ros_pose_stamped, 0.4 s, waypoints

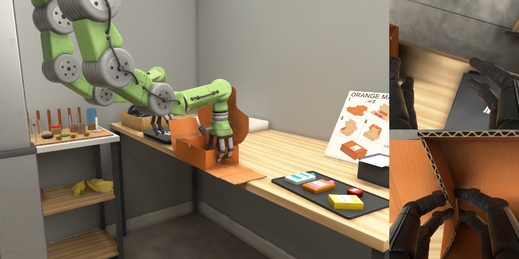R 566 -82 853, 4 1 -100, 3 100 1, 0, tips 18 -7 146, 18 6 141, -18 6 144, -18 -6 145. L 519 281 897, 4 -14 -99, -23 96 -14, 98, tips 19 30 147, 18 -84 142, -18 -74 148, -18 29 147. Base. Camera -162 -1004 1211, 54 82 -21, 83 -55 -1
right_pose: {position: {x: 0.5661, y: -0.0818, z: 0.8533}, orientation: {x: 0.014, y: 1.000, z: 0.003, w: 0.020}}
right_gripper: {position: 0.0000}
right_thumb: {thumb_x: 0.0180, thumb_y: -0.0069, thumb_z: 0.1460}
right_index: {index_x: 0.0184, index_y: 0.0057, index_z: 0.1408}
right_middle: {middle_x: -0.0184, middle_y: 0.0062, middle_z: 0.1445}
right_ring: {ring_x: -0.0184, ring_y: -0.0064, ring_z: 0.1450}
left_pose: {position: {x: 0.5195, y: 0.2806, z: 0.8972}, orientation: {x: -0.119, y: 0.990, z: -0.071, w: 0.009}}
left_gripper: {position: 0.0977}
left_thumb: {thumb_x: 0.0186, thumb_y: 0.0295, thumb_z: 0.1468}
left_index: {index_x: 0.0184, index_y: -0.0842, index_z: 0.1424}
left_middle: {middle_x: -0.0184, middle_y: -0.0741, middle_z: 0.1482}
left_ring: {ring_x: -0.0184, ring_y: 0.0295, ring_z: 0.1467}
base: {forward: 0.0000, left: 0.0000, turn_left: 0.000}

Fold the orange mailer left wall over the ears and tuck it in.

right_pose: {position: {x: 0.5608, y: -0.0818, z: 0.8317}, orientation: {x: 0.011, y: 1.000, z: 0.004, w: 0.003}}
right_thumb: {thumb_x: 0.0180, thumb_y: 0.0195, thumb_z: 0.1294}
right_index: {index_x: 0.0184, index_y: -0.0188, index_z: 0.1268}
right_middle: {middle_x: -0.0184, middle_y: -0.0295, middle_z: 0.1201}
right_ring: {ring_x: -0.0184, ring_y: 0.0312, ring_z: 0.1200}
left_pose: {position: {x: 0.5216, y: 0.2806, z: 0.8957}, orientation: {x: -0.119, y: 0.990, z: -0.071, w: 0.008}}
left_gripper: {position: 0.0878}
left_thumb: {thumb_x: 0.0186, thumb_y: 0.0289, thumb_z: 0.1467}
left_index: {index_x: 0.0184, index_y: -0.0742, index_z: 0.1476}
left_middle: {middle_x: -0.0184, middle_y: -0.0662, middle_z: 0.1513}
left_ring: {ring_x: -0.0184, ring_y: 0.0290, ring_z: 0.1468}
base: {forward: 0.0000, left: -0.0001, turn_left: 0.000}
